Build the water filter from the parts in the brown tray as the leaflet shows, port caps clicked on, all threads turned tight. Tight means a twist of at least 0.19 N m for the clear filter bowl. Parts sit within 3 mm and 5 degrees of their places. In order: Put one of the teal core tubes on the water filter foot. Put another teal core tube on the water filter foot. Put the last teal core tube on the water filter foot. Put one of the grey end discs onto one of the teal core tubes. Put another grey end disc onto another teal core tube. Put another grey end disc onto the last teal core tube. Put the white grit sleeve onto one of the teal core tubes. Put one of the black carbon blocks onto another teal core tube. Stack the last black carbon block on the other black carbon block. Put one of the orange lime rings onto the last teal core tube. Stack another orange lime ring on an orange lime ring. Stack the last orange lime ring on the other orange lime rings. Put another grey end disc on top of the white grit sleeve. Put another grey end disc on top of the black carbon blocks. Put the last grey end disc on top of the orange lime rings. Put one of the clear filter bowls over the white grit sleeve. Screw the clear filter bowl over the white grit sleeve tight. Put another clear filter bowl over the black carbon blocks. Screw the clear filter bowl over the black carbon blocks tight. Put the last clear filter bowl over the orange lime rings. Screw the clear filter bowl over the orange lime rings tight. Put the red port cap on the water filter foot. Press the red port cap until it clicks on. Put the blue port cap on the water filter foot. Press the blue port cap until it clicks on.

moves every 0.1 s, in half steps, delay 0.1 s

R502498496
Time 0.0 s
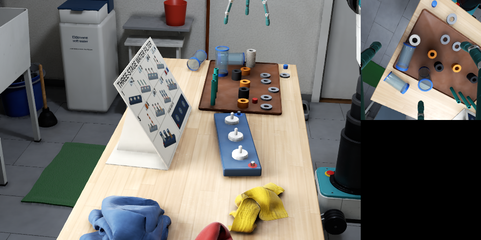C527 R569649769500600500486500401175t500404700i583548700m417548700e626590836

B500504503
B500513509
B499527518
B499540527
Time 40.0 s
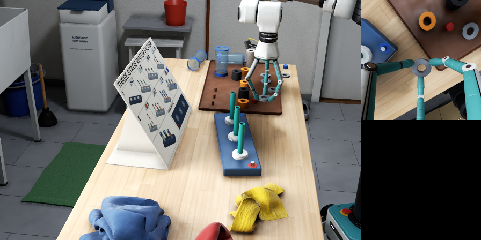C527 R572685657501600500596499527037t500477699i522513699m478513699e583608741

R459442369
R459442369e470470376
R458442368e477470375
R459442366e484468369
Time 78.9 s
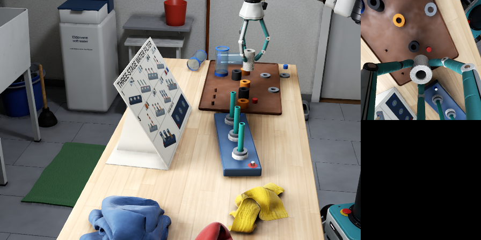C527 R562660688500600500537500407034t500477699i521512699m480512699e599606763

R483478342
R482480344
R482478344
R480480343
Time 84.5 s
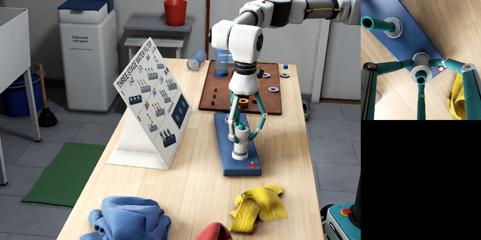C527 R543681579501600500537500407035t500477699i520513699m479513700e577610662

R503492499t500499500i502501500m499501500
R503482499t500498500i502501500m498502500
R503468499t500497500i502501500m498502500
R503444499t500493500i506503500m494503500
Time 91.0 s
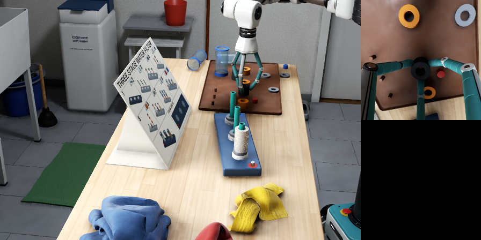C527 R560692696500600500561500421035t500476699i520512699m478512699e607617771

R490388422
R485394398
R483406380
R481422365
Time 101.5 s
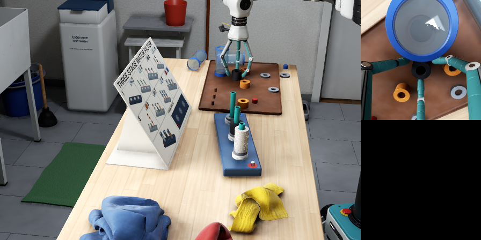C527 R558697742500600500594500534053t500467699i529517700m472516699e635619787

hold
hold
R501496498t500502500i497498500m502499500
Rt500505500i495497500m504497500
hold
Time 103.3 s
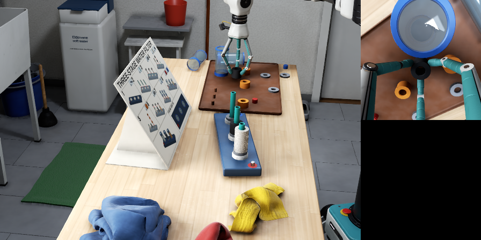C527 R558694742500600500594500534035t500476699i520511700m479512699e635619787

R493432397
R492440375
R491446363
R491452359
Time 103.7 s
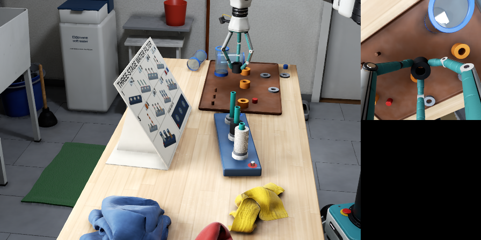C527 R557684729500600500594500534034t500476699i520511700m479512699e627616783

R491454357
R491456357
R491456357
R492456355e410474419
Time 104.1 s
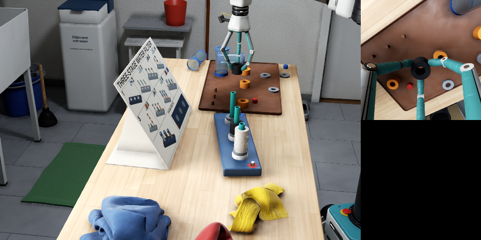C527 R554677707500600500594500534034t500476699i520511700m479512699e611614774

R492454355
R490454356
R491456357
R491456357
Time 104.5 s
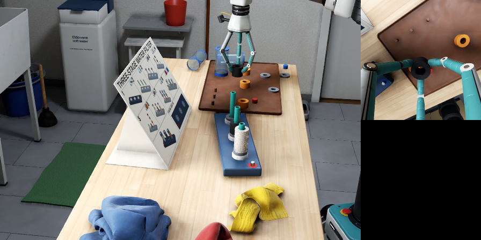C527 R552671688500600500594500534034t500476699i520511700m479512699e596609761

R491456357499500502500
R492454355
R492456355e446468384
R492456355
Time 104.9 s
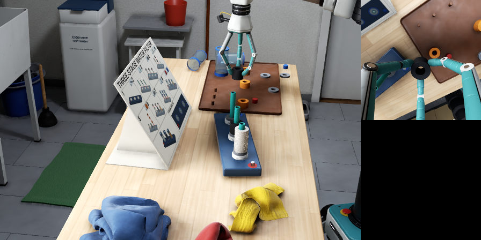C527 R550665667500600500594500534034t500477699i520511700m479512699e584605744

R491456357
R491456357
R491456357
R491460357
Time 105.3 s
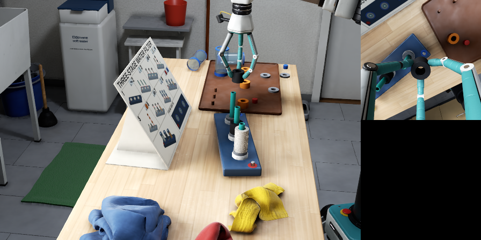C527 R547658645500600500594500534034t500476699i520511700m479512699e577600724

R491464357
R492480360
R493500369m509496498
R495526396
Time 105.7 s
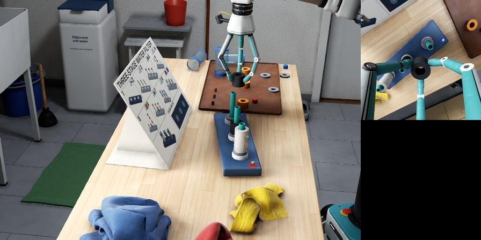C527 R545652620500600500594500534034t500476699i520511700m479512699e573596702

R496546428
R499548460
R500540480
R502524492
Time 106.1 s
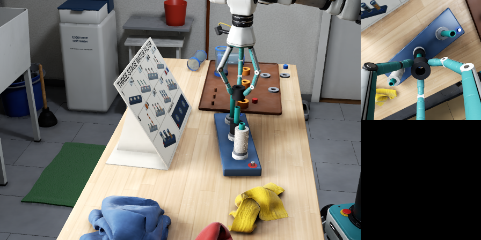C527 R543657607500600501594500534035t500477699i520511700m479512699e573599690

hold
hold
hold
hold
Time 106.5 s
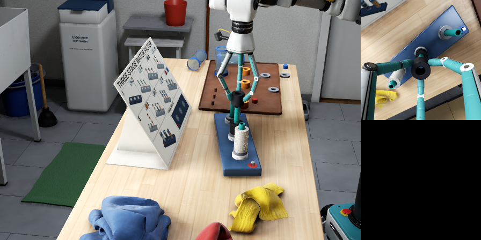C527 R543661606500600500594500534035t500477699i520511700m479512699e572600689

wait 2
R503502499
R504506500
R504512500
R503512499
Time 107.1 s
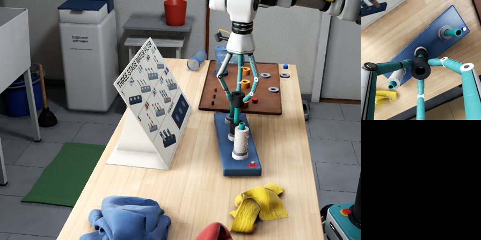C527 R543662606500600500594500534035t500477699i520511700m479512699e572601689

R503514499
R503514499
R503516499
R503518499
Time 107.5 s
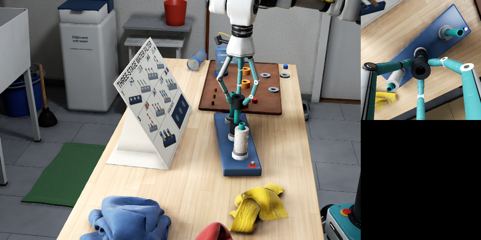C527 R543664606500600500594500534035t500477699i520511700m479512699e572602690

R503524499
R503532499
R503540499
R503544499
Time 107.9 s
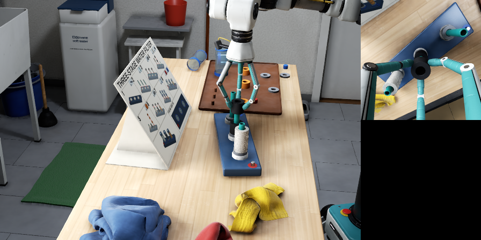C527 R543668606500600500594500534035t500477699i520511700m479512699e572604690

R503542499
R503538497
R503528497
R503518499
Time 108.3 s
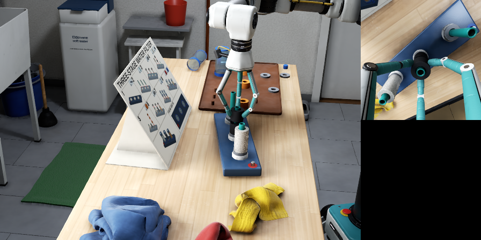C527 R543675606500600500594500534035t500477699i520511700m479512699e571607691

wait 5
R503500499
R503502499
hold
hold
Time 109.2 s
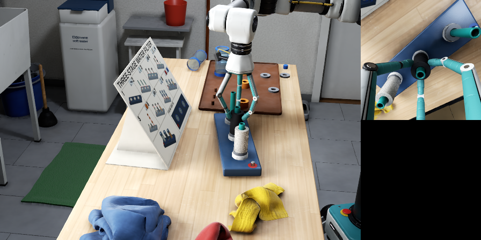C527 R543677606500600500594500534034t500477699i520511699m479512699e571608691

R503500499t500503499i495498499m504498499
Rt500499500i500500501m500500501
R503498499i501500500m499500500
R503494499t500498500i501501500m499501500
R503484499t500498500i502501499m498501499
R503468499t500497500i502501500m498502500
R503442499t500494500i507504500m495503500
R505422504t500494500
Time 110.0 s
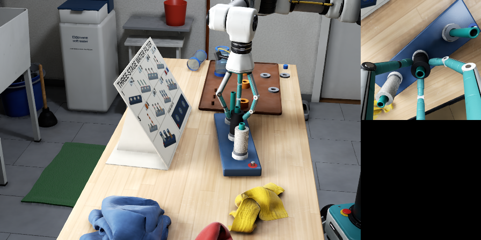C527 R543675606500600500594500534041t500473699i523513699m476514699e571608691

R508414535
R515422571i501501500
R522448609
R526476633
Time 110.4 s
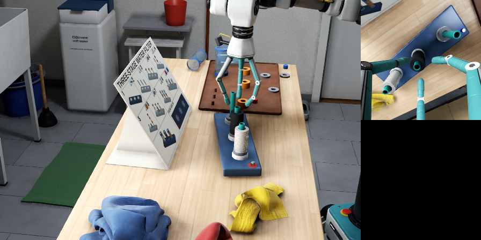C527 R544664610499600500594501534053t500467699i529516700m472516699e572602695

R530496644
R530506649e522512647
R530514649e532510645
R530518649e540514642
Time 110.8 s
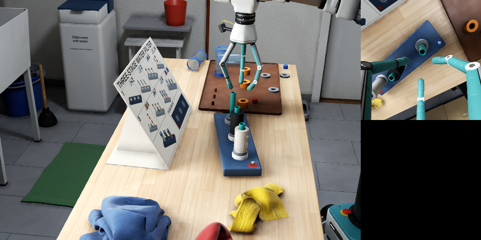C527 R548662631499600499594501534053t500467699i528517700m472516699e574602716

R531526647
R531536642
R529552637
R527568627
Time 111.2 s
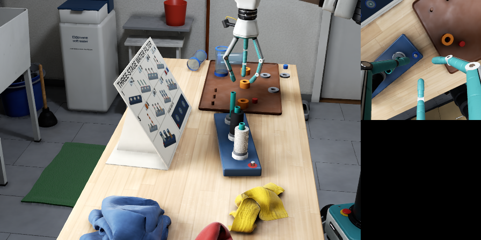C527 R553665654499600499594501534053t500467699i528517700m472516699e581604738

R525586608
R520598586501500498500
R515600558
R509592533
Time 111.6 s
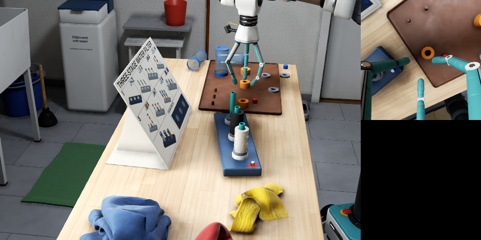C527 R557677672499600500594501534053t500467699i528517700m472516699e591611754

R506572516
R505550504
R504530502
hold
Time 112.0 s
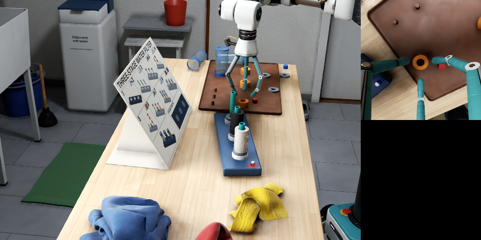C527 R558690677500600500594500534053t500467699i528517700m472516699e593617758

R503504499
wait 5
R501496498
hold
hold
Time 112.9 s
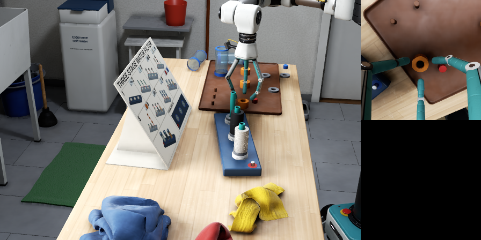C527 R558692677500600500594500534053t500467699i528517700m472516699e593618758

R502504496e500496500
R502514496
R501528498502500501500
R501534498
R501532498
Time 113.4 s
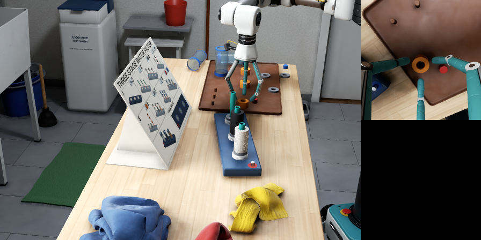C527 R558693677500600500594500534053t500467699i528517700m472516699e593618758

R501524498
R501514498
hold
hold
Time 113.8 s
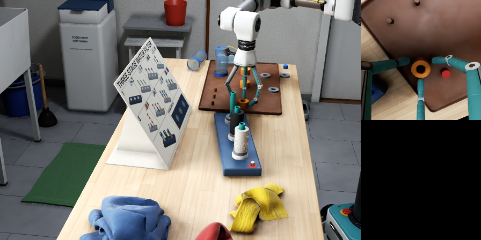C527 R557699677500600501594500534053t500467699i528517700m472516699e593619757

hold
R503498497
hold
Rt500502500i497498500m502499500
Rt500504500i495497500m504498500
Rt500504500
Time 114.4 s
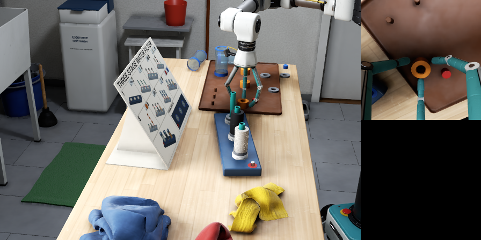C527 R557699677500600500594500534050t500468699i527516700m473516699e593620757

Rt500504500i495497500m504498500
Rt500504500i496497500m504498500
Rt500504500i496497500m504497500
Rt500504500i495497500m504497500
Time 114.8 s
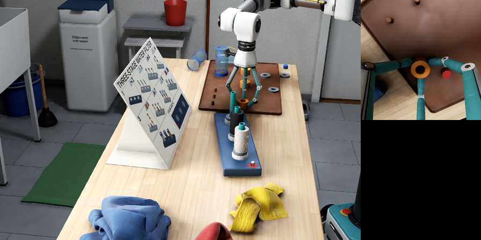C527 R557699677500600500594500534038t500474699i521512700m478513700e593620757

Rt500502500i496498499m503498499
Rt500506498i491495497m508495497
Rm509495497
R503496499
R503482499
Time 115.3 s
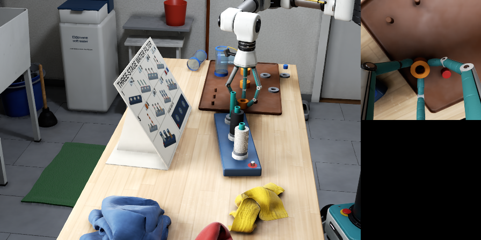C527 R557699677500600500594500534036t500475699i520511700m479512699e593620757

R502464496
R498442486
R493422468
R485408442
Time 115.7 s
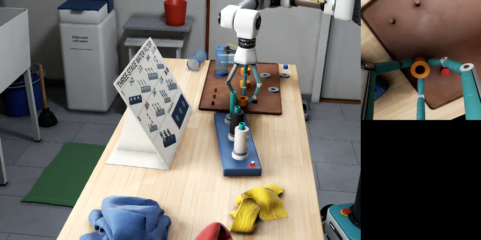C527 R557695676500600500594500534036t500475699i520511700m479512699e593618757

R476398418
R472396399
R469398386e447450400
R469400382
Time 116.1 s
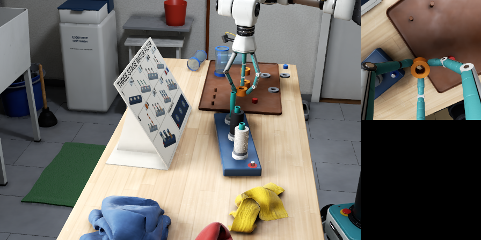C527 R554681666500600500594500534036t500475699i520511700m479512699e586613748

R468402379
R469406382
R469418386
R474446400497500501500
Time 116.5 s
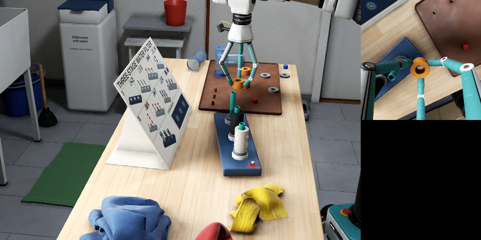C527 R548666648500600501594500534036t500475699i520511700m479512699e578605730

R479478417
R487504448
R494518471
R499516488
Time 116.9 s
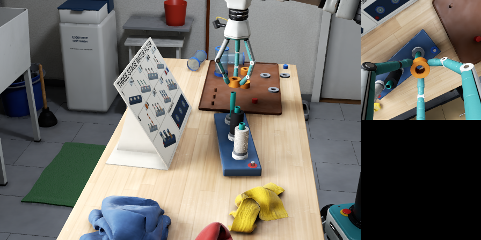C527 R543661635500600500594500534036t500475699i520511700m479512699e574602717

hold
hold
hold
hold
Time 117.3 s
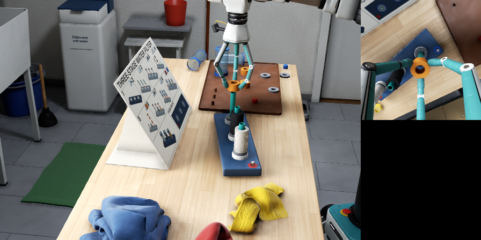C527 R543663633500600500594500534036t500475699i520511700m479512699e574603716

R503504499
R503508499
R502512501
R502514501
R504514500
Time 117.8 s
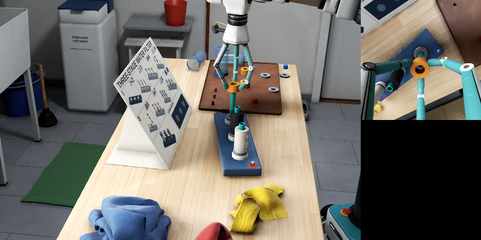C527 R543664634500600499594500534036t500475699i520511700m479512699e574603716

R503514499
R503516497502500501500
R503520499
R503530499
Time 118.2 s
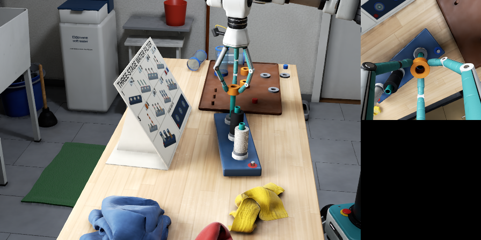C527 R543667634500600500594500534036t500475699i520511700m479512699e574605717

R503542499
R503556499
R503566499
R503568499
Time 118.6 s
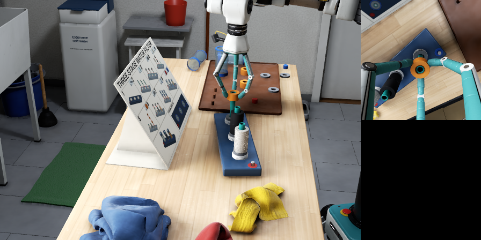C527 R543673634500600500594500534036t500475699i520511700m479512699e574607717

R503566497
R503556497
R503546497m508494498
R503534499
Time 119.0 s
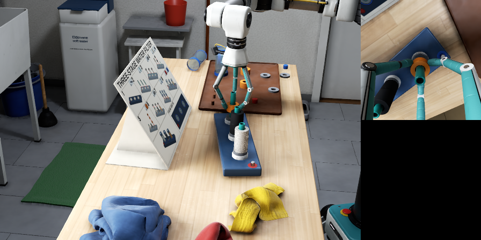C527 R543683634500600500594500534036t500475699i520511700m479512699e573613717

R503522499
hold
hold
hold
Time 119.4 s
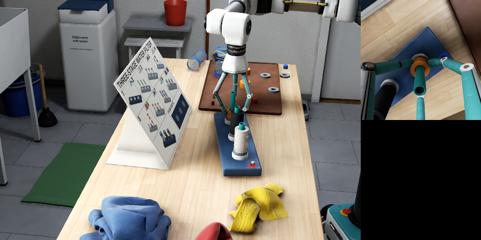C527 R543687634500600500594500534036t500475699i520511700m479512699e573615717

Rt500504499i494497498m506496498
R501498498t500502500i498499500m502499500
R501496498t500499500i501500500m499500500
R503494499t500499500i501501500m499501500
R503484499t500498500i502501500m498501500
R503468499t500498500i502501500m498501500
R503442499t500494500i506503500m495503500
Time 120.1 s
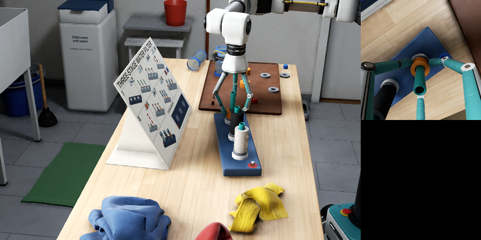C527 R543687634500600500594500534040t500472699i522512700m477513700e573615717

R503418499t500496500i506504500e503456499
R503390499
R504374506m499501500
R512388536
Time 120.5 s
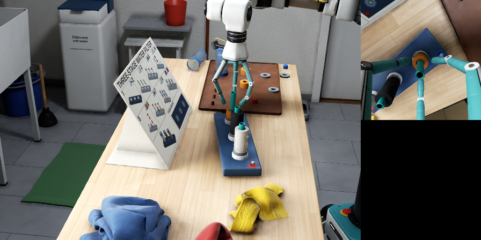C527 R543677634500600500594500534051t500468699i528516700m472516700e573609717

R520418575
R527464612t500499501
R533498634501500498500
R534520639
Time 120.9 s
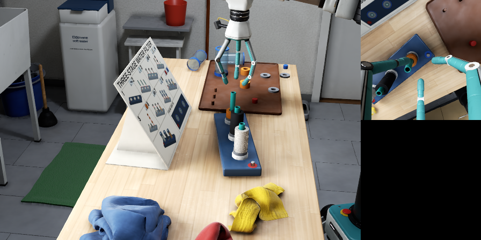C527 R546663645499600500594501534052t500467700i528516700m472516700e576603725

R535530642
R536534640
R536536640
R534536639
